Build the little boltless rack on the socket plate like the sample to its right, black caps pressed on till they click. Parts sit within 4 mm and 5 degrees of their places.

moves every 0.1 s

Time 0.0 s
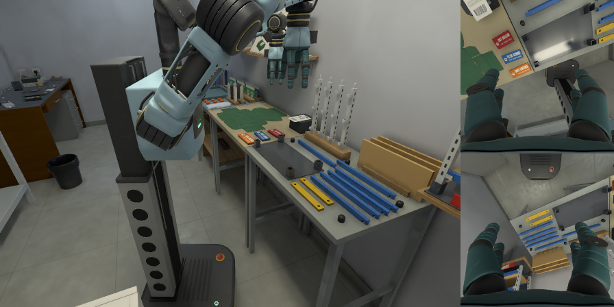C528 R545535429500600500504500600111t519434631i519566631m481566631r481434631e499497369 L549555528500600500496500400112t519566631i519434631m481434631r481566631e483522560

R499500499 L499499499
R499498499 L499497499
R498493499e501494501 L499493499e501493499
R498486499e501486500 L499486499e501486500
R498478499e501478500 L498478499e501478500
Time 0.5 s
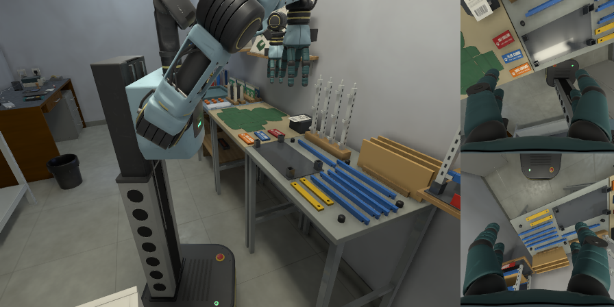C528 R545534429500600500504500600111t519434631i519566631m481566631r481434631e499496370 L550553528500600500496500400112t519566631i519434631m481434631r481566631e483520559

R499471498e501474501 L498471499e501473499
R499467498e500473502 L498466499e501470498
R499468499e500473502 L499468498e501470498
R499469499e501473502 L499469498e501471498
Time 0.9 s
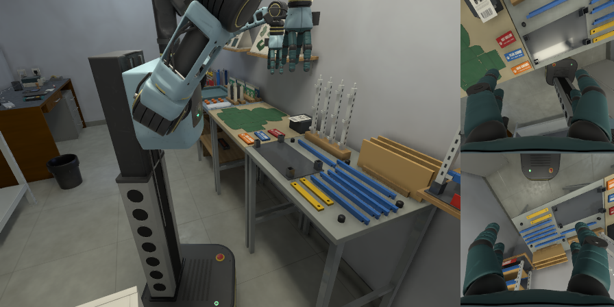C528 R545523429500600500504500600111t519434631i519566631m481566631r481434631e499487370 L549543528500600500496500400112t519566631i519434631m481434631r481566631e483510559

R498471499e501473501 L499471499e501472499
R498472499e501473501 L499472499e501472500
R498473499e501473500 L498472499e501472500
R499472499e501473501 L498472499e501472500
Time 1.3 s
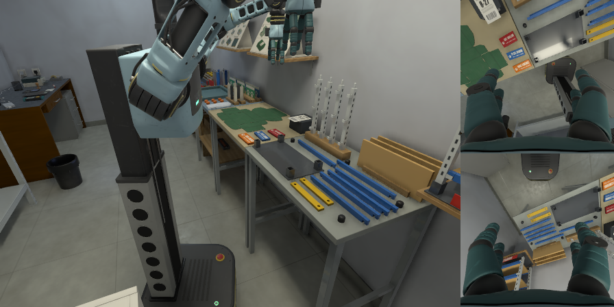C528 R545514429500600500504500600111t519434631i519566631m481566631r481434631e499477370 L549533528500600500496500400112t519566631i519434631m481434631r481566631e483501559

R499473498e501473500 L498472499e501472500
R499472498e501473501 L499471499e501472499
R499474498e501473500 L499473499e501472499
R498473499e501473501 L499473499e501472499
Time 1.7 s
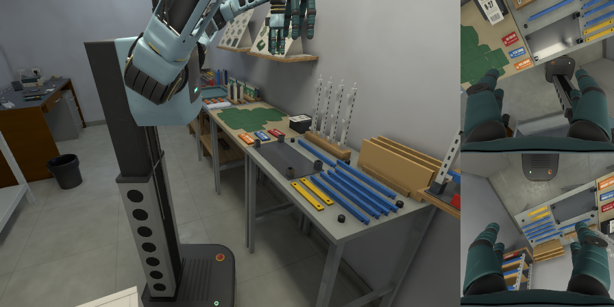C528 R545505429500600500504500600111t519434631i519566631m481566631r481434631e499468370 L549524528500600500496500400112t519566631i519434631m481434631r481566631e483492559

R498475499e501473500 L498475499e500473500
R498479499e501474499 L498479499e500476501
R499487499e501482499 L498486499
hold
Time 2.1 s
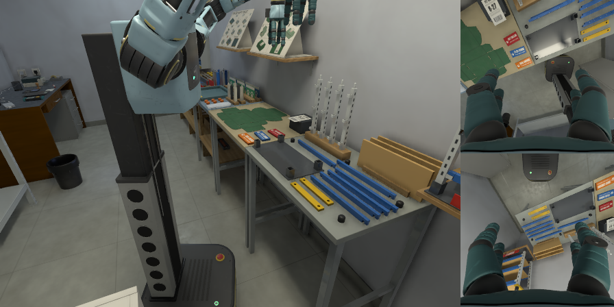C528 R545498429500600500504500600111t519434631i519566631m481566631r481434631e499460369 L549517528500600500496500400112t519566631i519434631m481434631r481566631e483484560

hold
hold
hold
hold
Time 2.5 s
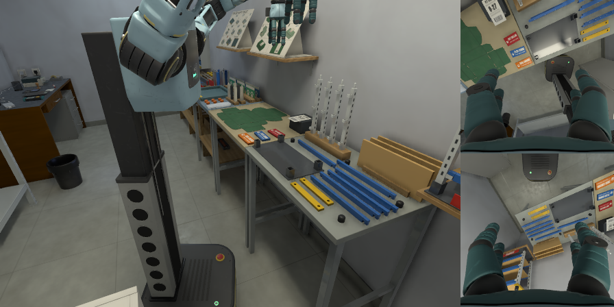C528 R545497429500600500504500600111t519434631i519566631m481566631r481434631e499459369 L549516528500600500496500400112t519566631i519434631m481434631r481566631e483483560

B501500501
B505503510
B512509525
B520515541
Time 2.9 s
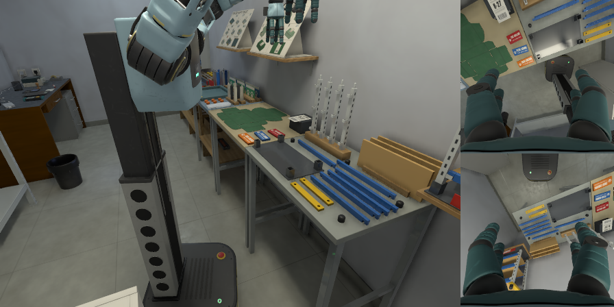C528 R548497435500600501499499600111t519434631i519566631m481566631r481434631e504459373 L547516534500600500501500400112t519566631i519434631m481434631r481566631e481483563

L503502504 B527520554
B532524563
B533526567
B532525567
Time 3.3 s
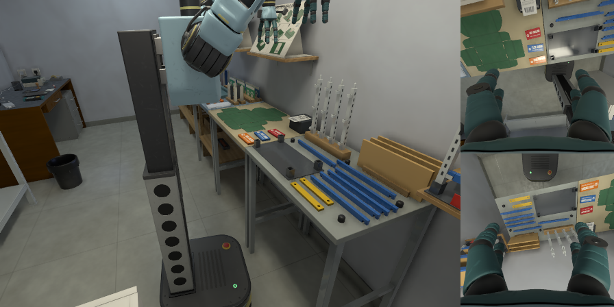C528 R564498468499600500480500598111t519434631i519566631m481566631r481434631e529459396 L544517565499600500520500402112t519566631i519434631m481434631r481566631e472483577

B530523562
B526520553
B520515541
B513509526
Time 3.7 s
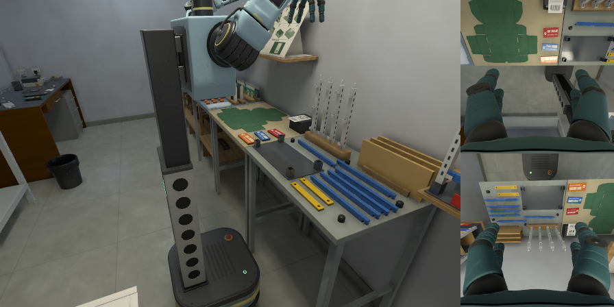C528 R568497494500600500465500594111t519434631i519566631m481566631r481434631e547459419 L533517587500600499535499406112t519566631i519434631m481434631r481566631e461483589

hold
R499499494
hold
hold
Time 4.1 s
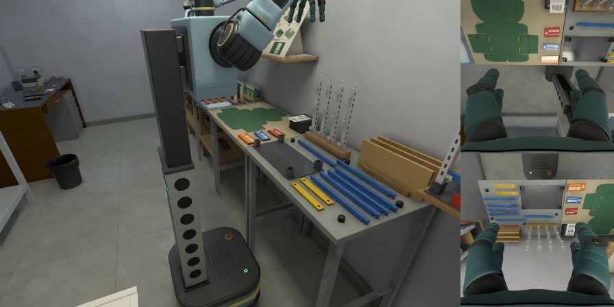C528 R568497493500600500465500594111t519434631i519566631m481566631r481434631e549459421 L533516586500600500535500406112t519566631i519434631m481434631r481566631e460483590

hold
hold
hold
hold
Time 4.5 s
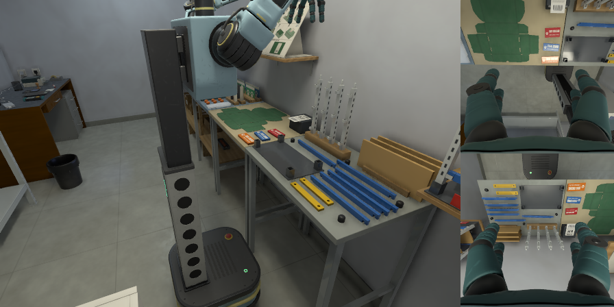C528 R568497495500600500465500594111t519434631i519566631m481566631r481434631e549459422 L533517588500600500535500406112t519566631i519434631m481434631r481566631e460483590

hold
hold
hold
hold
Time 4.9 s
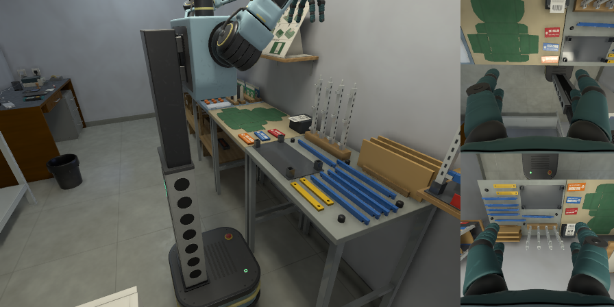C528 R568497494500600500465500594111t519434631i519566631m481566631r481434631e549459421 L533516587500600500535500406112t519566631i519434631m481434631r481566631e460483590

hold
R509500496499501495500t500507500i500493500m500493500r500507500 L502495489502504499500t500493500i500507500m500507500r500493500
R519502492499501490500t500512500i500488500m500488500r500512500 L505490478506509498500t500488500i500512500m500512500r500488500e508496499
R536506494503501483500t500511500 L510483464512516496500t500488500i500512500m500512500r500488500e514493497
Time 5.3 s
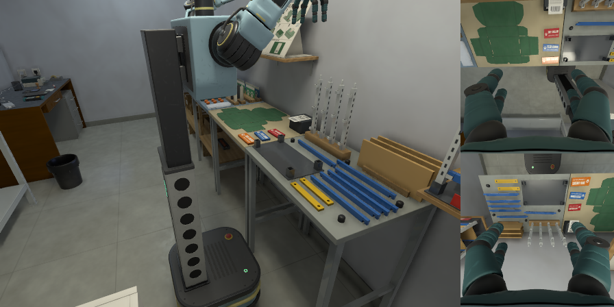C528 R572498493506600499466503594099t519443631i519558632m481558632r481442632e549459421 L534515583501600504529503404099t519557631i519442631m481442631r481558631e461482590

R550511498508500478500t500511499i500489499m500489499r500511499 L515478456518521494500t500489500i500511500m500511500r500489500e517486493
R562516501514496473500t500511500i500489500m500489500r500511500 L518475453524525492500t500489500i500511500m500511500r500489500e516478488
R567519502518493470500t500511500i500489500m500489500r500511500 L520474454527527490500t500489500i500511500m500511500r500489500e514473484
R564519503520488468500t500512500i500488500m500488500r500512500 L519474459527529489500t500489500i500511500m500511500r500489500e510474483
